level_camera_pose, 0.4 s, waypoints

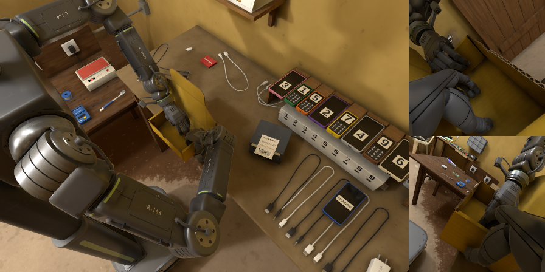R -113 787 456, -22 98 1, -64 -15 75, 25, tips 13 21 103, 17 58 105, 3 60 104, -11 60 102, -23 57 92. L -179 804 557, 1 100 0, -65 1 76, 46, tips 13 -10 104, 18 -68 105, 3 -69 105, -11 -69 102, -23 -71 92. Base. Camera 1668, -7 84 54, 100 9 0
R472697364478598501436485575025t500500500i500500500m500500500r500500500l500500500 L455701389501600500435501576046t500500500i500500500m500500500r500500500l500500500 B500500500

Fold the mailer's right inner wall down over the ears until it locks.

R473699363471596502437479575006t500509498i500492499m500495500r500497499l500498500 L455704389500600500435500576043t501496500m500497502l500501500
